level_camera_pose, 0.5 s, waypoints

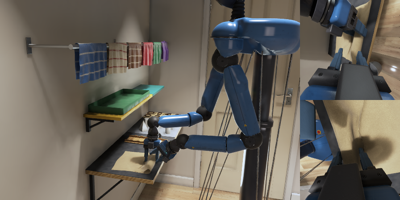R 20 691 1462, -4 99 -13, -96 0 27, 55. L 40 626 1370, -60 61 52, 62 76 -17, 45. Base. Camera 1468, 0 22 98, 100 -2 0
R505673616496599487404500527055 L510656593440561552562576483045 B500500500

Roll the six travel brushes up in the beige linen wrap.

R505673616496599487404500527052
